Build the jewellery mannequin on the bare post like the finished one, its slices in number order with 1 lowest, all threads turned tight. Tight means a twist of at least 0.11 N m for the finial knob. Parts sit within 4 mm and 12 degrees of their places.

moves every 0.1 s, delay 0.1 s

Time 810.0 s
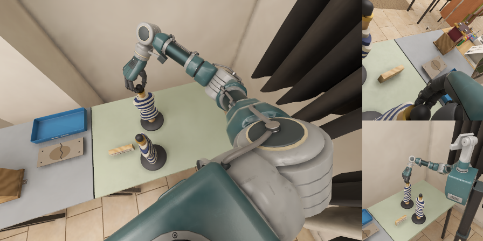C563 R455631357499600501421500439020t516530624i523565625m506565625r490540562l479540557e536597329 E466563

R500499498499555500500t500511497r500500497l500500498
R500500498499561501500t500510497i500496499m500495498l500500498e529519480
R499500498499561501500t500509498i500497499r500501497l500501498
R499500498500560501500t500508498m500496499l500501498
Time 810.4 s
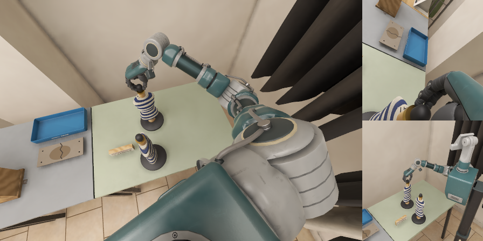C563 R454631357500600500400500509020t515530624i524565625m506565625r490540559l479540554e548604324 E466563

R499500498500560501500r500501498l500501498e488524480
R499500499499561500500i499498500r500501498l500501498
R499500499499563500500t501508498
R499500499500555500500r500501499l500501499
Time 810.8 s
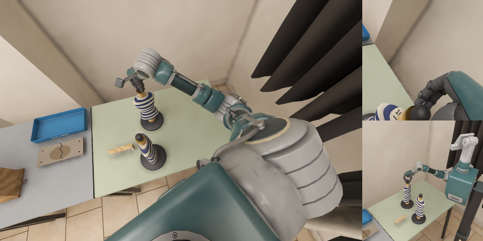C563 R454631357499600500441499581021t515529624i524565625m506565625r490542557l478541552e544613316 E466563

R500500499500543500500t501507498
R500500499500517499500t501503499i500499499m500498499
R500500499500491498500t501500500i500501500m500501500l500499500
R501500499500465498500t500499500r500499500
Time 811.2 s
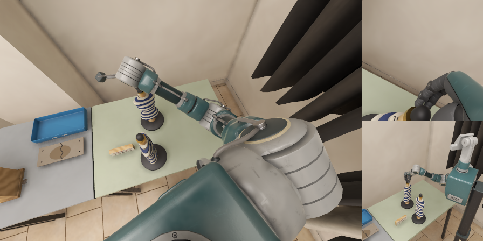C563 R455631357498600501481499598022t514528624i523565625m506565625r490542556l478542551e532618311 E466563

R501500499500448499500t500499500i500502500m500503500
R501500499501439500500t499499500i500503500m500503500
R500499499501436500500t500497500i500504500m500503500
R499498499500437500500i500503500m500502500
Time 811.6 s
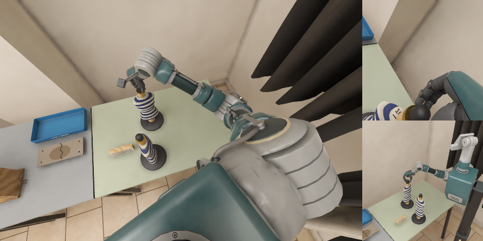C563 R454631357500600501421499562026t515527624i523568625m506568625r490541556l478541551e545613316 E466563

R499498500500438500500i500501500r500500503l501500501
R499499499500438500500r500499503l501499505
R499499499500437500500t500501500i501500500r500499507
R499498498500444501500t500505500i500496500m500495500r500499508l501499507
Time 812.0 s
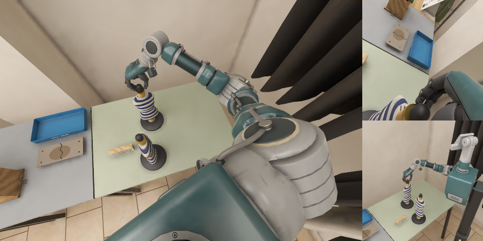C563 R454631357501600501402501480030t515524624i523570625m506569625r490541559l478540554e547602325 E466563

R499498498500456501500
R500499497500480500500i500496500
R500499498500507500500i500499500m500500499
R502500498500533500500t501510497i500497499m500497498r500501498l500500499
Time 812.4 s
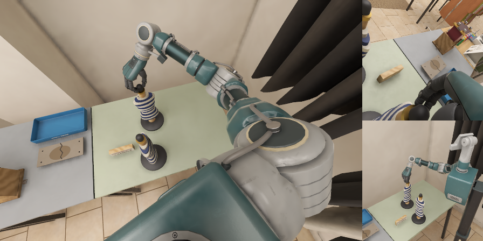C563 R455631357499600501422500437023t515528625i524566625m506565625r490540566l479539559e537596330 E466563

R502500498499549500500t502517495i499494498m500494498r500500497l500500497
R500499497499557501500t502515495i499493498m500494498e530519480
R499499497499560501500i499491498m500492498r500500497l501500497e515528473
R498499497500562501500r500500497
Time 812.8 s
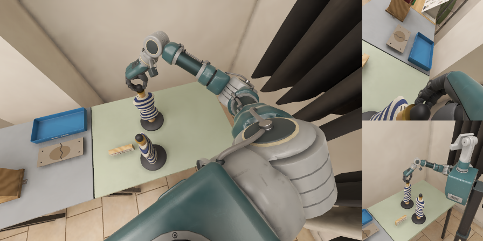C563 R454631357500600500401500510019t514531623i524566625m506565624r491540563l479539556e549605322 E466563

R498499497500563500500t503512497l501501498e489529475
R498500497500563500500i499493498m499494498r500500497l500500498
R498500498500564501500t503512497i499494498m499495498l500500498
R498499498500559501500t503510498i499495499m500496499r499500497l500500498
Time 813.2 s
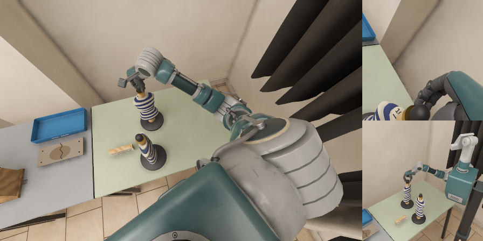C563 R454631357499600500445499583019t514530624i524565625m506563624r491540560l479540554e540616313 E466563

R498499498500547500500t503509498i499496499m500497499r499501498l500501498
R499499498500526499500t502505499i499498500m500498500r500500499l500500499
R499499498501499499500t500501500i500499500m500499500r501500501l500500501
R499500499501472499500t500499500i500501500m500501500
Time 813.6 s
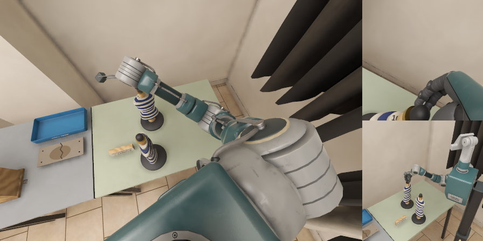C563 R455631357499600500483499599020t513529624i524565625m506564625r490540558l479540552e531619309 E466563

R500500499500452499500t500499500i500501500
R500500499500441500500t500498500i500502500m500502500
R500499499500437500500t500498500i500503500m500503500
R499498499501437500500t500497499m500503499
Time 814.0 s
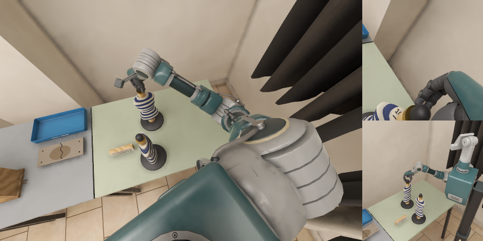C563 R454632357500600500418500558025t513527624i524568625m506566625r491540559l479540553e546612316 E466563

R499498499501439500500t500498499i500501499
R499499500500439501500t501498500m500502500r499500503l501499502
R499499500500438500500i500501500r499500504l500499504
R499498499500441500500t502503501i500498501m500498501r499500506l500499506
